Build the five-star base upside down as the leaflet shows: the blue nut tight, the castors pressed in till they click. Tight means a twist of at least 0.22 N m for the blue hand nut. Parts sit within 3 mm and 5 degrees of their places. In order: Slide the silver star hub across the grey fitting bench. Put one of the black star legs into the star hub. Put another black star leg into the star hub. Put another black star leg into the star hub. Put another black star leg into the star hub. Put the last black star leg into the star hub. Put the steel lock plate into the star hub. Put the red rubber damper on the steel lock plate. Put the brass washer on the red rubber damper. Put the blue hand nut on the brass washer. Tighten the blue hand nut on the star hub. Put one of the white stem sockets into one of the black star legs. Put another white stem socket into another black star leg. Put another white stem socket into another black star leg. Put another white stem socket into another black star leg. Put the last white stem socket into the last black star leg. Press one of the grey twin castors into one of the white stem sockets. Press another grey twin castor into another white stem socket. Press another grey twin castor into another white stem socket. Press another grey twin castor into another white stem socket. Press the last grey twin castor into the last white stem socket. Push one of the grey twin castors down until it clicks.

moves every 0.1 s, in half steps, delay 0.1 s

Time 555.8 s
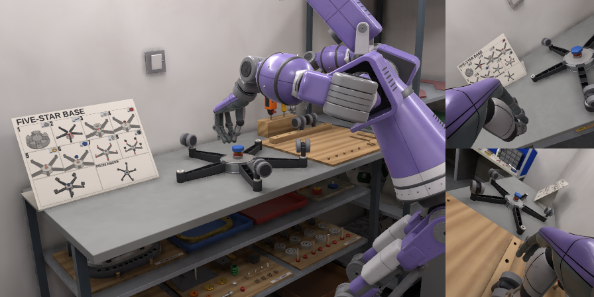C517 R576619762504600495422500438059t515510624i524584626m506584625r490540566e643562733 L503594572500600500576500435000t514459623i522450625m504450625r487449622e565554496

R508538506
R503540503
R499536502
R500526500
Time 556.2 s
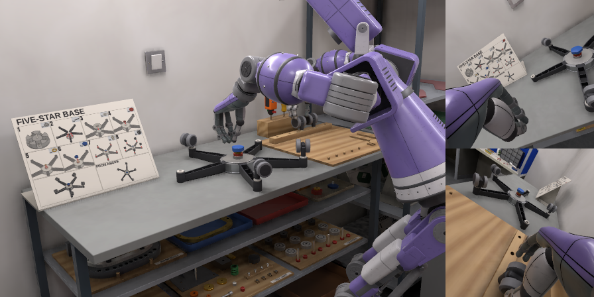C517 R577627763504600495422500438059t515510624i524584626m506584625r490540566e643564733 L503594572500600500576500435000t514459623i522450625m504450625r487449622e565554496

R500518500
R500512500
hold
hold
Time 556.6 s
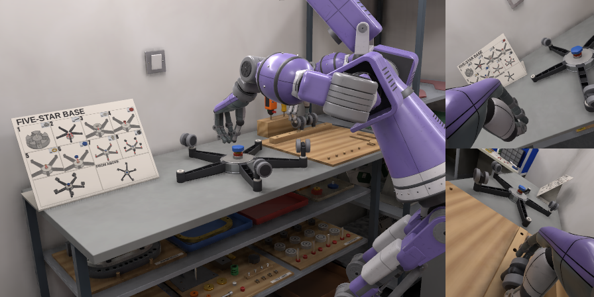C517 R577630763504600495422500438059t515510624i524584626m506584625r490540566e642565733 L503594572500600500576500435000t514459623i522450625m504450625r487449622e565554496

hold
Rt500505500i500495500m500495500
hold
Rt500505500i500495500m500495500
Rt500504500i500495500m500495500
Rt500504500i500495500m500495500
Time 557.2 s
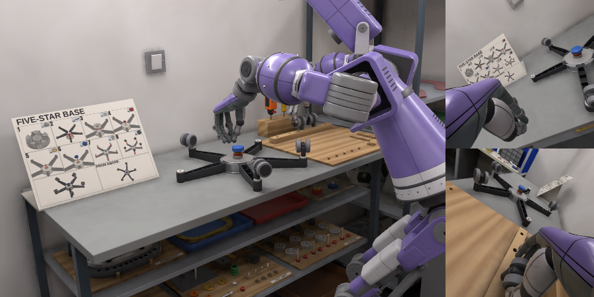C517 R577630763504600495422500438050t515514624i524579626m506579625r490540566e642565733 L503594572500600500576500435000t514459623i522450625m504450625r487449622e565554496

Rt500499500i500499500m501500500
Rt501515498i499493499m500494498r500500499
Rt502531493i498486497m500487496r500500497
Rt504541487i498479495m499481494
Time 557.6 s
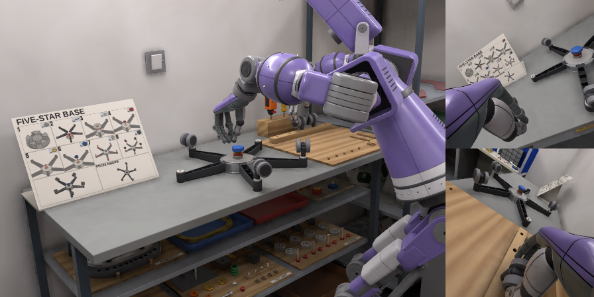C517 R577630763504600495422500438047t515515624i524577626m507577625r490540566e642565733 L503594572500600500576500435000t514459623i522450625m504450625r487449622e565554496

Rr500500497
R500492500t504541486i498477494m499479493r500500497
R500478500
R495460496500498500500r500501497
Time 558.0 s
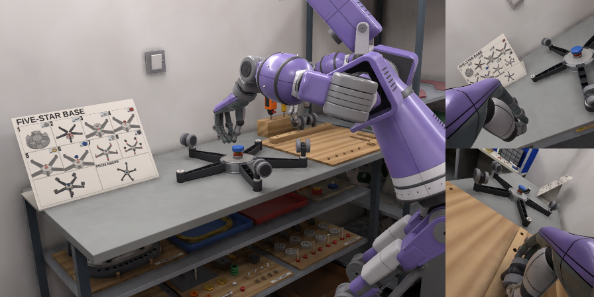C517 R577630763504600495422500438043t516518624i524576626m506576625r490540562e642565733 L503594572500600500576500435000t514459623i522450625m504450625r487449622e565554496

R489446491500496500500
R471446477500490500500r500501497
R447464456502484501500
R426480438502478501500
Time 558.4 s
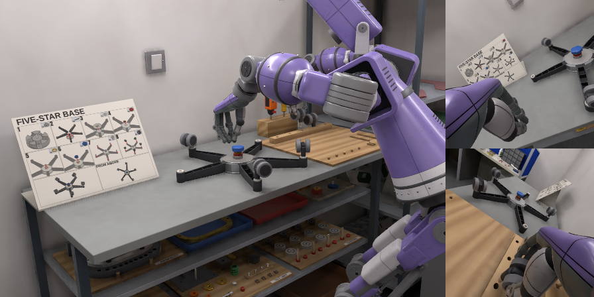C517 R575620761504600495424500435043t515517624i524576625m506576625r490541558e642563733 L503594572500600500576500435000t514459623i522450625m504450625r487449622e565554496

R416494432502474501500r500501499
R414498431501474503500
R413500428501474503500e435490500
R415500429503474503500e430488496
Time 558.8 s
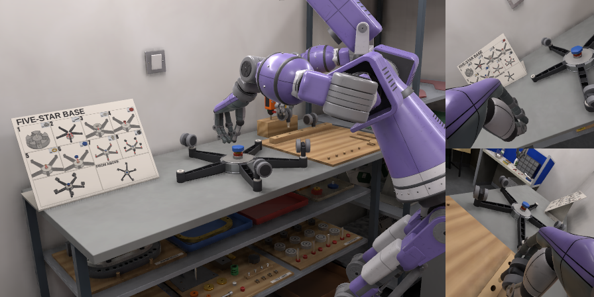C517 R558618747504600497436500423043t515517624i524576625m506576625r490542557e632561733 L503594572500600500576500435000t514459623i522450625m504450625r487449622e565554496

R417500430503474503500e424490494
R418500432500474504500e420492488
R424500439500478504500
R430500444501480503500
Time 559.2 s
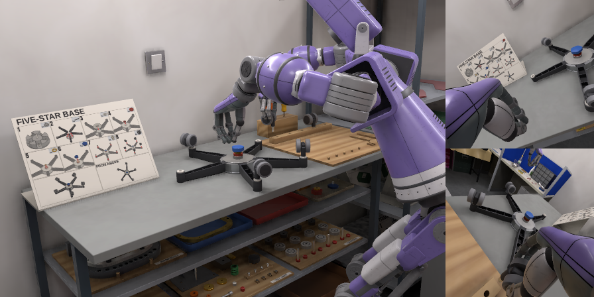C517 R541618733502600499452500412043t515517624i524576625m506576625r490542556e616559732 L503595572500600500576500435000t514459623i522450625m504450625r487449622e565554496

R444502452501482503500
R460508466501488503500
R477516482499494502500
R490516493
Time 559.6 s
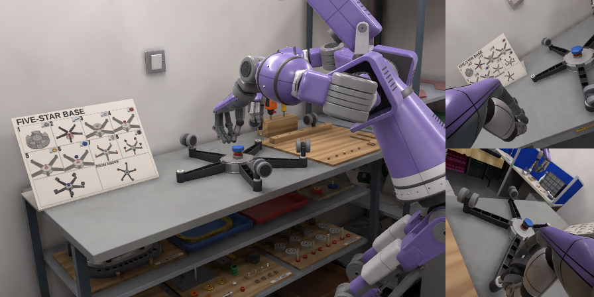C517 R528619722500600500464500407043t515517624i524576625m506576625r490542556e602560728 L503594572500600500576500435000t514459623i522450625m504450625r487449622e565554496

R498508499
R500502500502500501500
hold
hold
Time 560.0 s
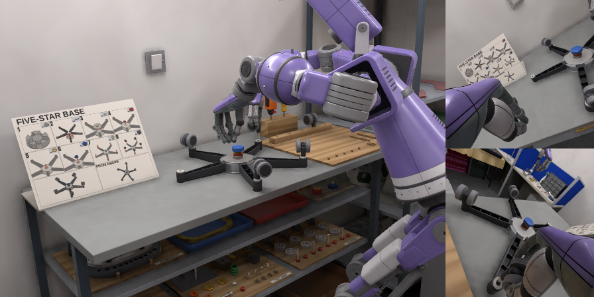C517 R527621722500600500464500407043t515517624i524576625m506576625r490542556e602561728 L503594572500600500576500435000t514459623i522450625m504450625r487449622e565554496

R500502500
R497504501503498499500
R497508501503496499500
R498510499
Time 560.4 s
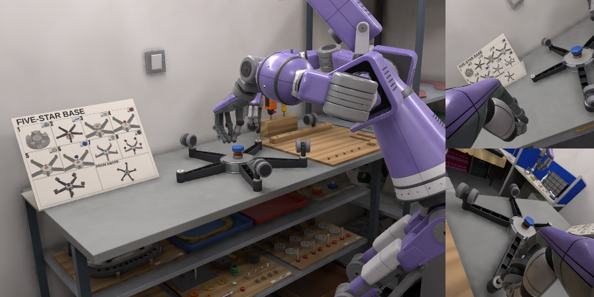C517 R527621722500600501465501406043t515517624i524576625m506576625r490542556e601561728 L503594572500600500576500435000t514459623i522450625m504450625r487449622e565554496

R500512500e496498498
R500512500
R500510500502500501500
R501512498
